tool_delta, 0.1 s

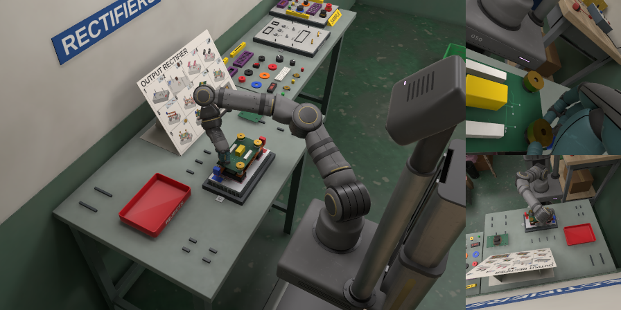R -32 929 904, -1 100 1, 39 1 -92, 13, tips 14 21 91, 14 57 92, 6 37 62. Base. Camera 1032, 0 71 71, 100 0 0

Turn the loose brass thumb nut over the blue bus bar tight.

R500500499500500533501t500499500i501496500m500500499 B500500500
